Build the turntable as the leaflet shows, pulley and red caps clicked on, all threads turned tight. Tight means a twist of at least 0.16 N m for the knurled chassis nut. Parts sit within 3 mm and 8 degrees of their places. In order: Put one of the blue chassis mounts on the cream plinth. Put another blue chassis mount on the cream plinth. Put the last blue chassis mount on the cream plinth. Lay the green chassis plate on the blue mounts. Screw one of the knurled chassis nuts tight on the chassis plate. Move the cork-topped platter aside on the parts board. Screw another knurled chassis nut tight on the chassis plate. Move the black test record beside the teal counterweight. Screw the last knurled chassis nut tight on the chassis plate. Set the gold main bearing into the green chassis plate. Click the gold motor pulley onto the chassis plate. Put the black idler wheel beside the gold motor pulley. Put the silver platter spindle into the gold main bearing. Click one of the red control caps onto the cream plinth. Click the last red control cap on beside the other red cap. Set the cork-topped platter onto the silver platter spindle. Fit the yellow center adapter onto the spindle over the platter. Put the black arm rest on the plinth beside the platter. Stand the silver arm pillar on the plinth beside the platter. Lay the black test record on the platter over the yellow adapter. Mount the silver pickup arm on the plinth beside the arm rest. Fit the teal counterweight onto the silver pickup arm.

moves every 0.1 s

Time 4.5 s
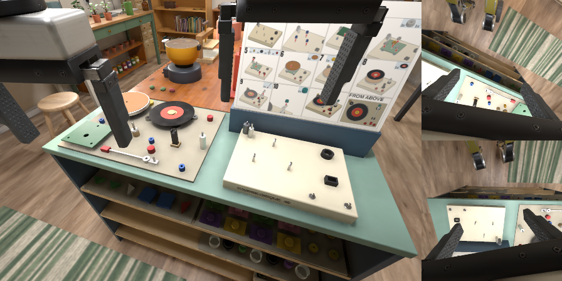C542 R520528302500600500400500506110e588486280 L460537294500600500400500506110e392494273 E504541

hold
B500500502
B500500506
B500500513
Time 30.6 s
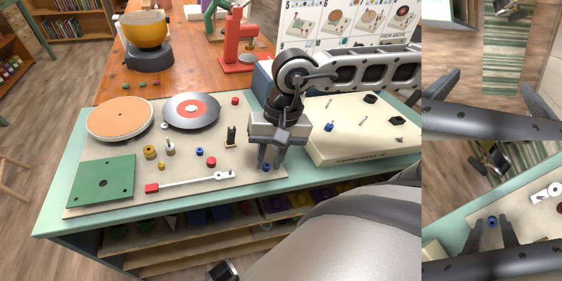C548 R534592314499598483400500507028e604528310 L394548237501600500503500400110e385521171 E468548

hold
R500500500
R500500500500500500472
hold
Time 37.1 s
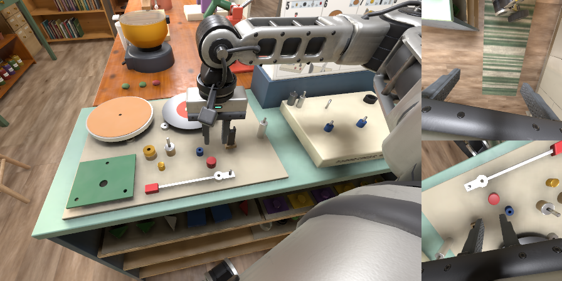C548 R501582326500600499400500494029e575529331 L394548237501600500503500400110e386521171 E468548

R467509503
R484509502
R495506501
hold
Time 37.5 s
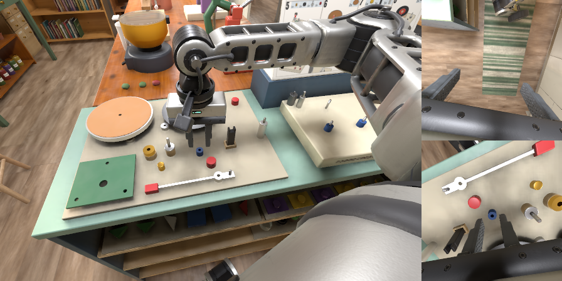C548 R494585326500600500400500495029e566531334 L394548237500600500503500400110e385521171 E468548

hold
hold
R500509501500499500500
R499517501
R500520500
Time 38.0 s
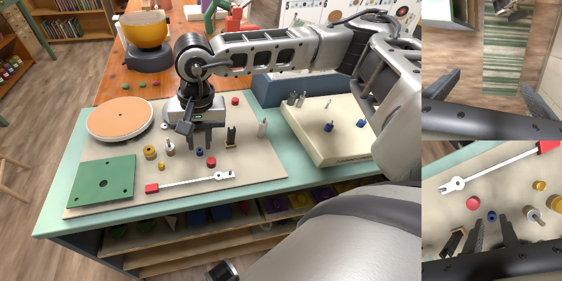C548 R494589327500600500400500494029e566532334 L394548237501600500503500400110e385521171 E468548

R500518500
R500511500
hold
R500500500
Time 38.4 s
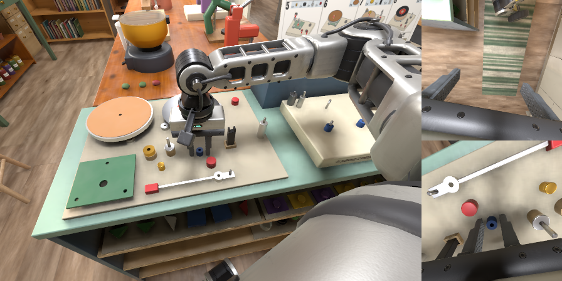C548 R494594327500600500400500494029e565535334 L394548237501600500503500400110e385521171 E468548

R500500500500500500471
hold
hold
hold
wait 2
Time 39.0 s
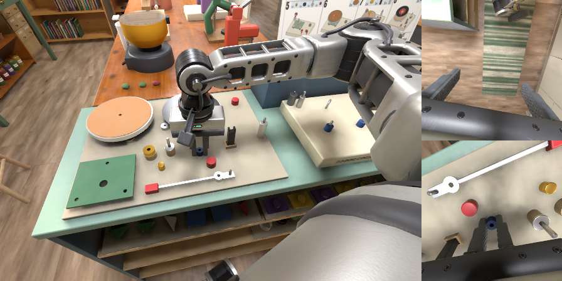C548 R494594327500600500400500494017e565535334 L394548237501600500503500400110e385521171 E468548

R500491500
R500480500
R503465502
R509455504e509479499
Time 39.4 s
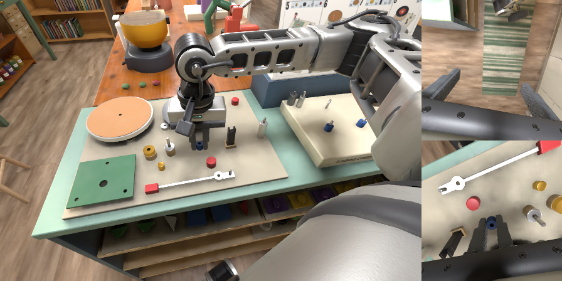C548 R494586327500600500400500494017e566531334 L394548237501600500503500400110e386521171 E468548

R527461511e528480491
R545474518
R555486523
R557493524 L500499500
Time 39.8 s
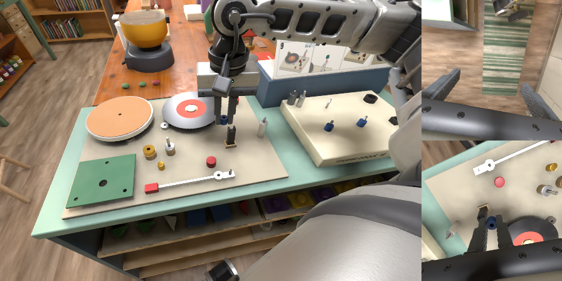C548 R511572334499600500400499494017e583525327 L394548237501600500503500400110e385521172 E468548

R558498524
R558500524
R558500524
R558500524
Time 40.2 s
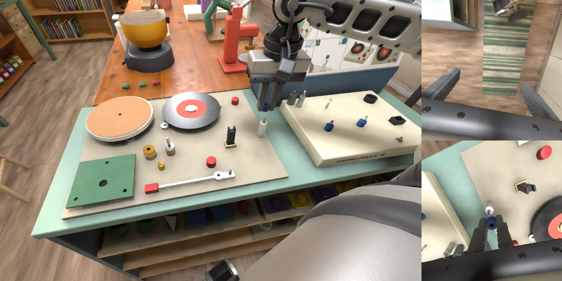C548 R537572345500600500400500494017e601527313 L394548237501600500503500400110e385521172 E468548

R558500524
R558500524
R558500524
R557500524
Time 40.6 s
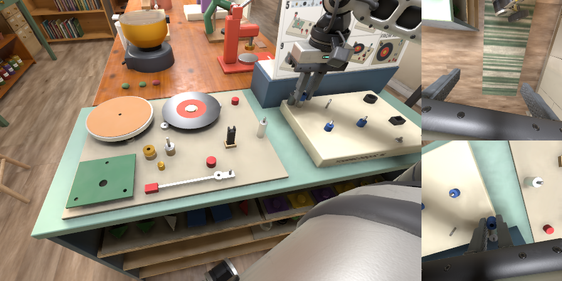C548 R563572355500600500400500494017e610527302 L394548237501600500503500400110e385521172 E468548

R555500523
R550501521
R535503515
R519505508
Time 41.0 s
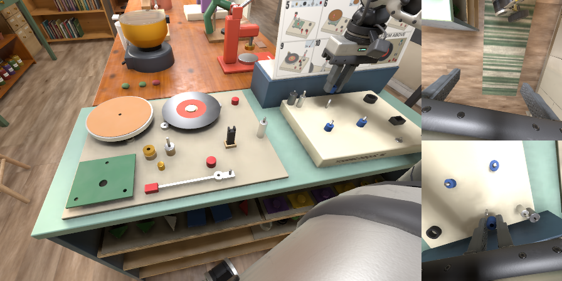C548 R584572364499600500400499494017e612526298 L394548237501600500503500400110e385521171 E468548

R507504504
hold
hold
hold
R500500500
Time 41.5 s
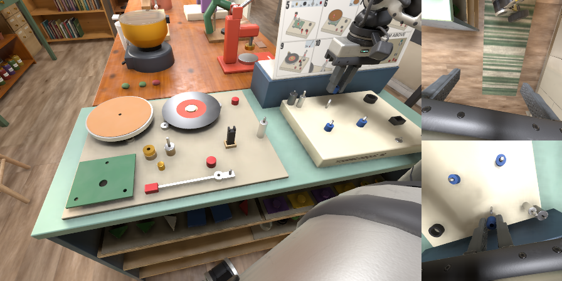C548 R586573365500600500400500494017e612526298 L394548237501600500503500400110e385521172 E468548

R500501499
R500506497
R500512495
R500514496
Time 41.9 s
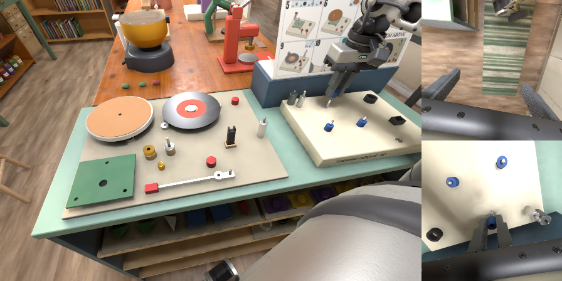C548 R586577363500600500400500494017e613526297 L394548237501600500503500400110e385521172 E468548

R500512498e501504497 Le499500500
R500507499
hold
hold
hold
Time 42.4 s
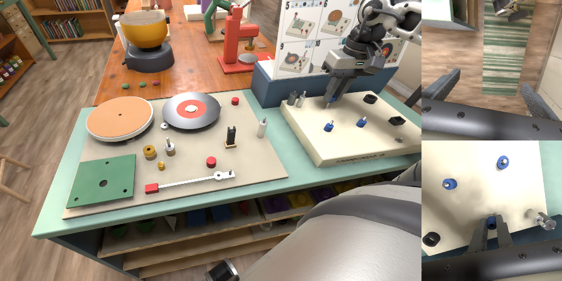C548 R586580363500600500400500494017e613528296 L394548237501600500503500400110e385521172 E468548

R500507500
R500514500
R500516500
R500514500500500500510
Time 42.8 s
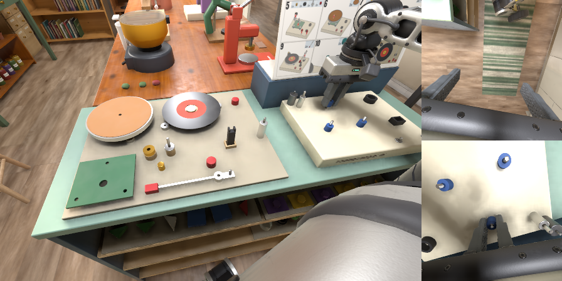C548 R586584363500600500400500494017e613528296 L394548237501600500503500400110e385521172 E468548

R500508500500500500508
R500503500
hold
hold
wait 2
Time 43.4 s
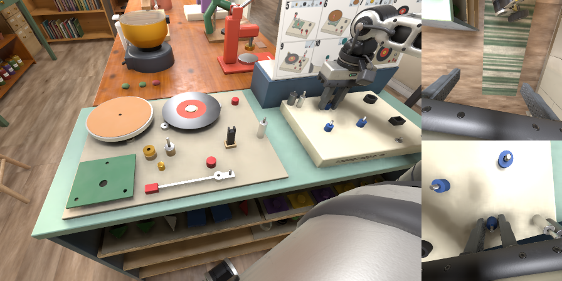C548 R586587363500600500400500494025e613527296 L394548237501600500503500400110e385521172 E468548

R500491500
R498482499500501500500
R490472494498505500500
R478466488496509500500
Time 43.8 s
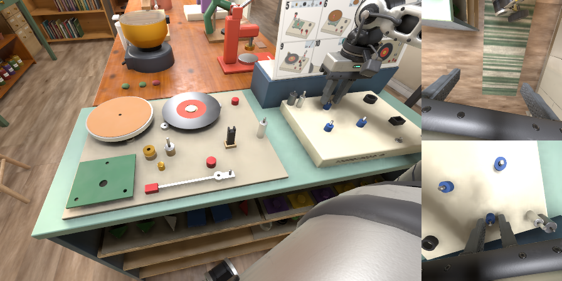C548 R584579362500600499400500497025e613527297 L394548237501600500503500400110e385521172 E468548

R462475483496511500500
R449489480497510500540
R444498480497509500540
R442500480498508501530
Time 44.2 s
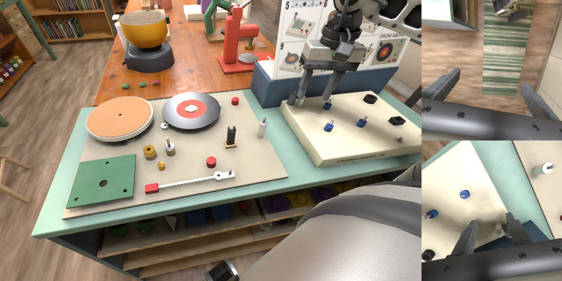C548 R564572354500600494401500512065e610527302 L394548237501600500503500400110e385521172 E468548

R442501480498507501500
R442502480497507501500
R442503481496508501500
R442503480496509502500e472498529 Le500501500
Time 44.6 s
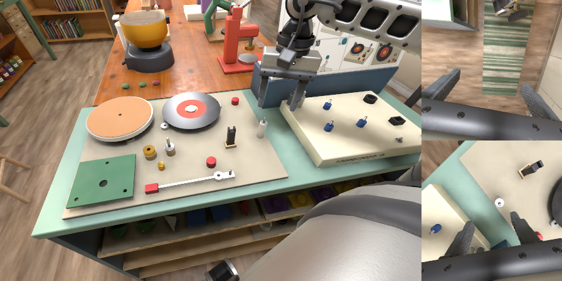C548 R538573345498600490403500523066e601527314 L394548237500600500503500400110e385521172 E468548

R442503480495509502500e469496528
R442503481493510503500
R442504481491511504500
R443505481491511504500
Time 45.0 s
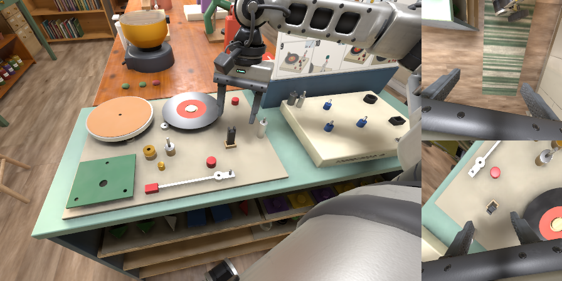C548 R512574336493598481407500538066e585527326 L394548237500600500503500400110e385521172 E468548

R443505481490512505500
R442505481489513507500
R442505482489515508500e468507512
R442506482489517508500e471508509
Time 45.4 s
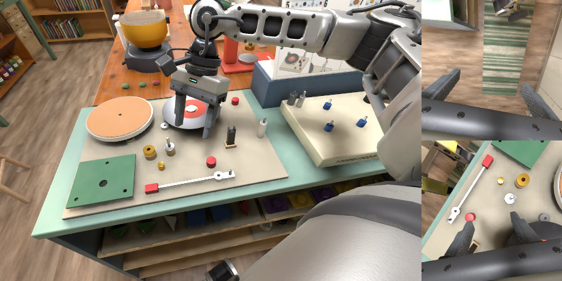C548 R487577328480593469417500555066e569530333 L394548237500600500503500400110e385521172 E468548

R442506482491519508500e473509507
R442506482493522508500e474510505
R442506482495526507500e473508504
R443505483496529507500e469504503
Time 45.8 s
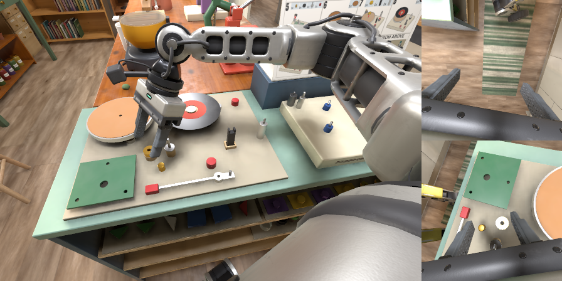C548 R461580319459586468439501579066e556534336 L394549237500600500503500400110e385521171 E468548

R445505484498531505500e468499503
R450505486499531504500e464497501 Le501500499
R466506490500522503500
R482507495500512503500
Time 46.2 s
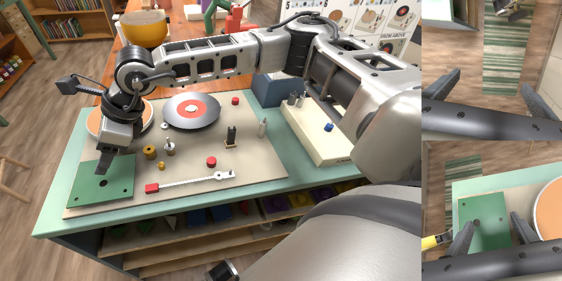C548 R441582312445583486476501597066e541533337 L394548237501600500503500400110e386521172 E468548

R493506499
hold
hold
hold
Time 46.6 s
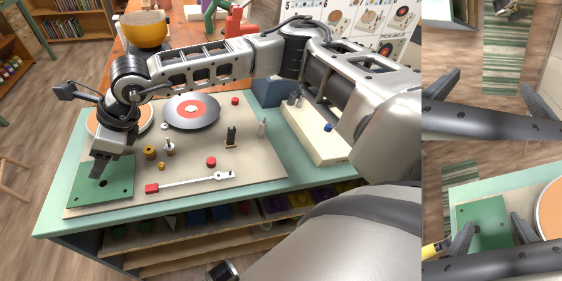C548 R439583312444582488480500598066e540534336 L394548237501600500503500400110e386521171 E468548

R501506501
R501513501
R500516500
R500514500
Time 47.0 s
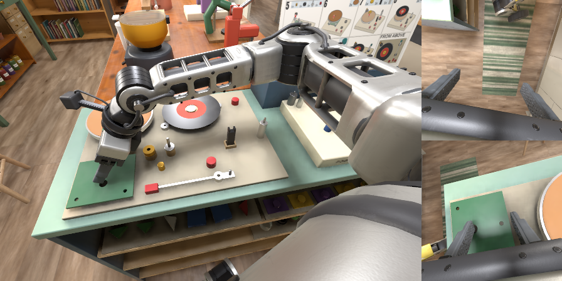C548 R439589312444582488480500598066e540537336 L394548237501600500503500400110e386521171 E468548

R500509500
hold
hold
R500499500500500500460
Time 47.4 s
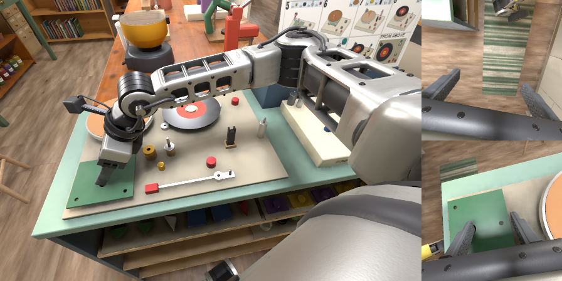C548 R439590312444582488480500598066e540538336 L394548237501600500503500400110e386521171 E468548

R500499500500500500460
R500500500500500500460
R500500500500500500490
R500500500500500500490
R500500500500501500490
hold
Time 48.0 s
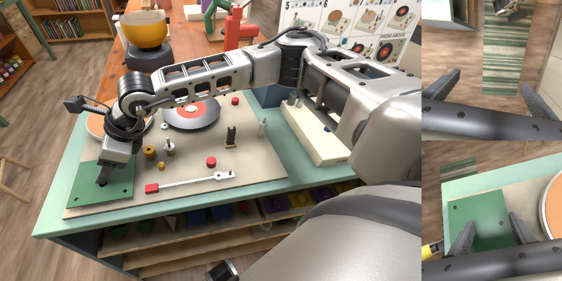C548 R439590312443582488480500598061e540538336 L394548237501600500503500400110e386521171 E468548

hold
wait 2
R501492501
R505483502
R518472505
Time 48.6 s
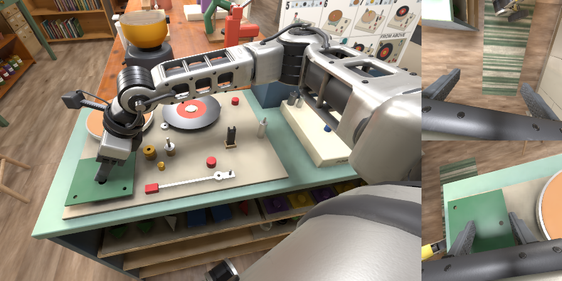C548 R440587313444582489481500598061e541536336 L394548237501600500503500400110e386521171 E468548

R531465509
R541465513
R548469515500500499500
R553476517e555488490
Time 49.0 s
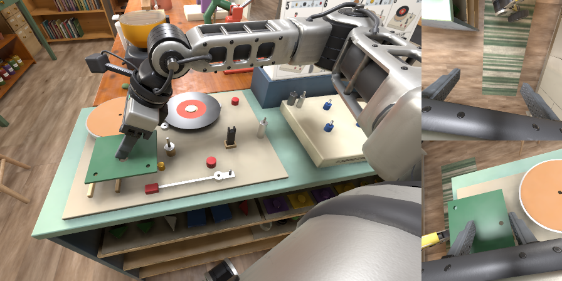C548 R457573318444582489481500598061e559530336 L394548237501600500503500400110e386521171 E468548

R555483518e558492484 Le500500500
R557491518e559498479
R558495518e557501473
R559498518e554501467
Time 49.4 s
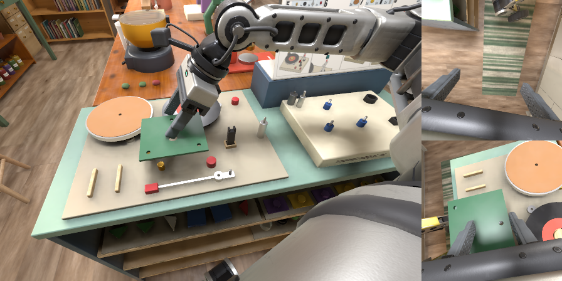C548 R482567326444582489481500598061e585528327 L394548237501600500503500400110e386521171 E468548

R559499518500501500500e549499464
R558500518
R558500519
R559500519
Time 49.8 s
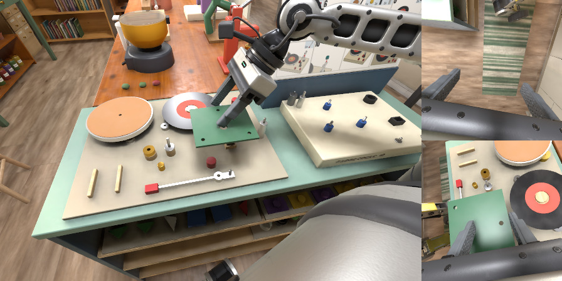C548 R507567334443582490482499598061e604528310 L394548237501600500503500400110e386521171 E468548

R559500519
R559500519
R559501519e517500471
R559501519500501500500e512502476
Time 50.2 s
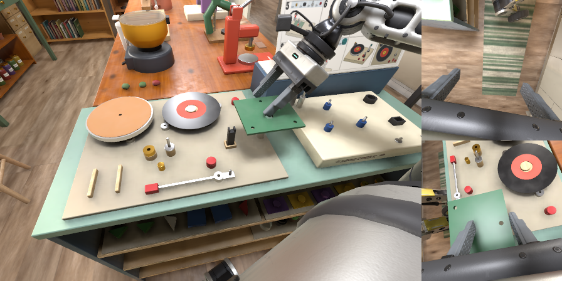C548 R533567342443582490482499598061e614526295 L394548237501600500503500400110e386521171 E468548

R559500519e509502481
R559500518
R559500518
R559501519499501499500
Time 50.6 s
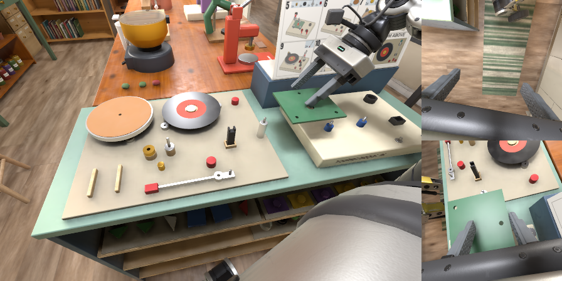C548 R558567350443582490482499598061e617527288 L394548237501600500503500400110e385521171 E468548

R559502519
R556504518
R549507516
R533511510
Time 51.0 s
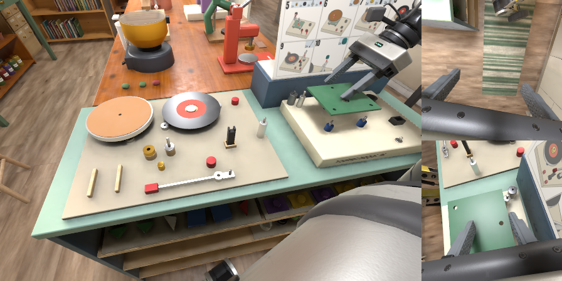C548 R582569358443582490483500599061e615526291 L394548237501600500503500400110e385521171 E468548

R517513505
R506509502
hold
hold
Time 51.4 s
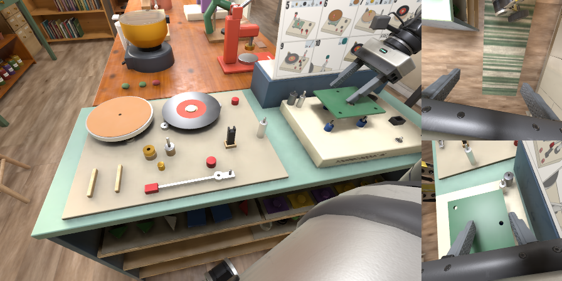C548 R586572359444582490483500599061e615526292 L394548237501600500503500400110e385521171 E468548

hold
R497506500
R494512499
R495513499
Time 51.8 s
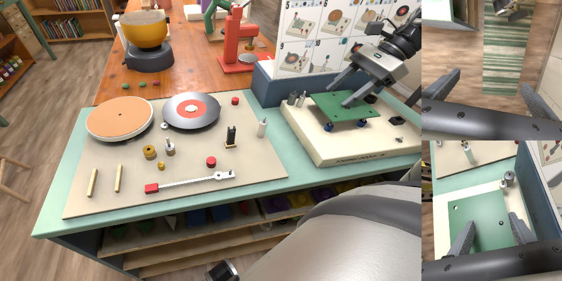C548 R585576359444582490483500599061e615526292 L394548237501600500503500400110e385521171 E468548

R499512499
R500507500
hold
hold
hold
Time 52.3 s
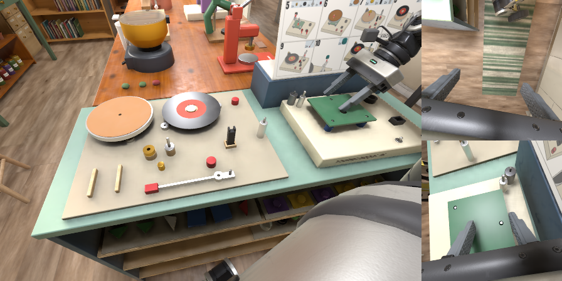C548 R585579359444582490483500599061e615526292 L394548237501600500503500400110e385521171 E468548

R500502500
R500505500
R500506500
R500506500500500500510
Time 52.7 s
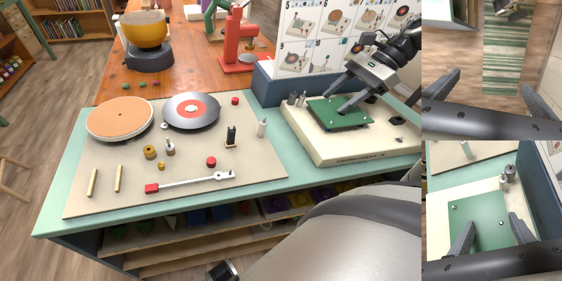C548 R585581359444582490483500599064e615526293 L394548237501600500503500400110e385521171 E468548

R500504500500500500505
hold
hold
hold
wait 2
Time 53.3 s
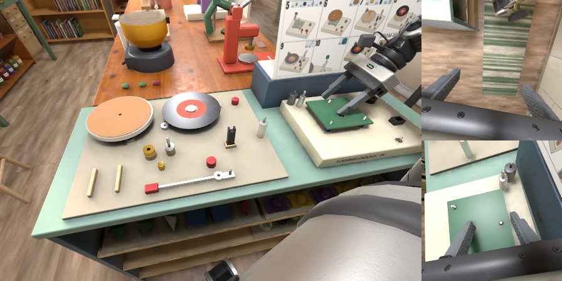C548 R585581359444582490483500599066e615526293 L394548237501600500503500400110e386521171 E468548

R500492500e502503498
R497483499e501503497
R480477498500499499500e501501497
R461475497501498496468
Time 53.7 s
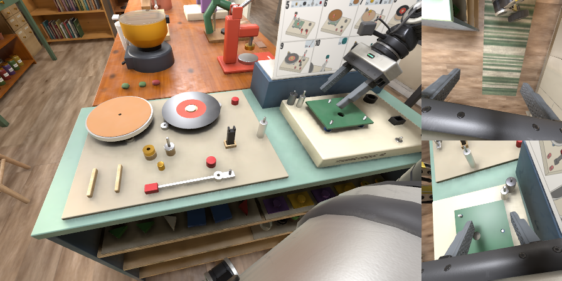C548 R579574358445583490482500598066e615527292 L394548237501600500503500400110e385521172 E468548

R448479495501497493500
R443485493502496490500
R440492493503494488500
R439497494503493486500
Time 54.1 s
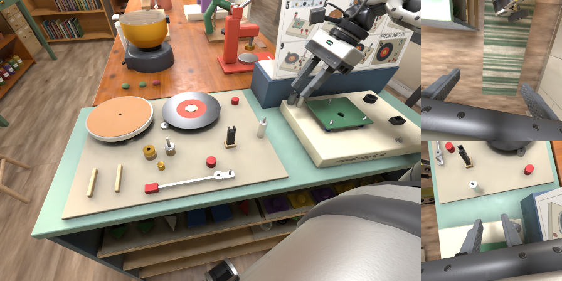C548 R553568356460591490475500597034e612526298 L394548237500600500503500400110e385521172 E468548

R439502494504494486500
R439504494504495486500
R440507495504496487500e463500543 Le500500501
R440509495504496488500
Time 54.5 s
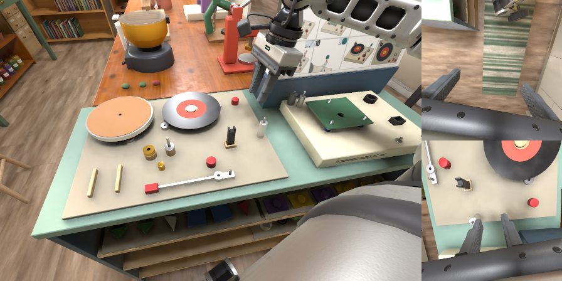C548 R527571353481598493468500595034e599527315 L394548237500600499503499400110e385521172 E468548

R440510496504496490500
R440512496503495491500
R440512496503494493500
R440512496503493495500
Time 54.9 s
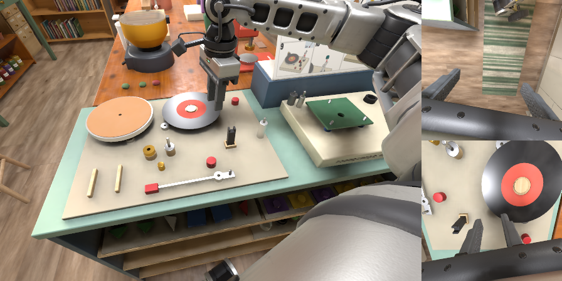C548 R500576351495600497460500592034e575528331 L394548237500600500503500400110e385521171 E468548

R440513496502492497500e441499518
R441513496501491498500
R443512497502491498500
R448512497502492499500
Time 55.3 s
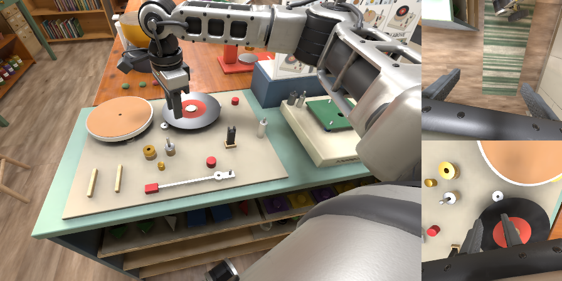C548 R474581349500600499448500586034e548529337 L394548237500600500503500400110e385521172 E468548

R465512498501494499500
R482511500
R493506501
hold
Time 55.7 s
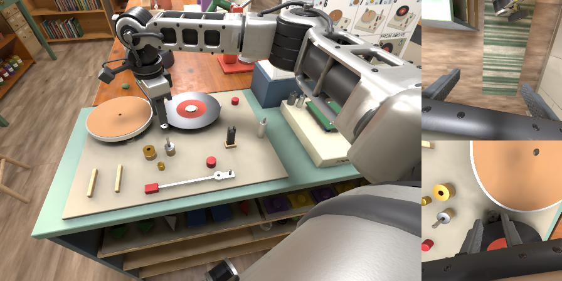C548 R467585349500600500445500584034e537530336 L394548237501600500503500400110e385521172 E468548

hold
hold
R500505500
R500510501
R501516501
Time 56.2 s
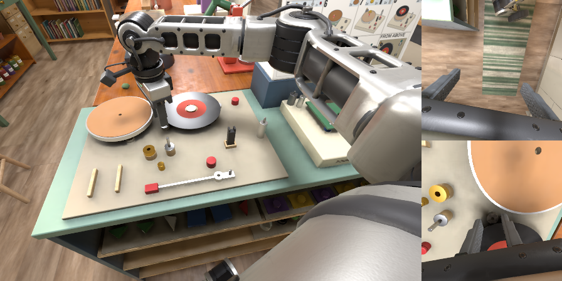C548 R467588349500600500445500584034e538531336 L394548237501600500503500400110e385521172 E468548

R501519500500499500500
R500517500
R500511500
R500506500
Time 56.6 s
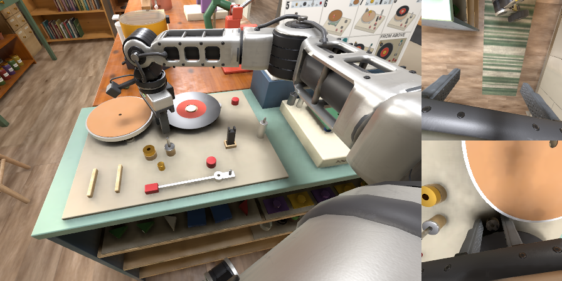C548 R467594349500600500444500583034e538534336 L394548237501600500503500400110e385521172 E468548

hold
hold
R500500500500500500466
hold
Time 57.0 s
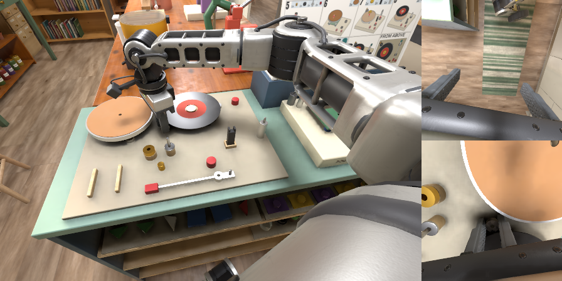C548 R467594349500600500445500583023e538535336 L394548237501600500503500400110e385521172 E468548

hold
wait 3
R498499498
R496499497
R494499496
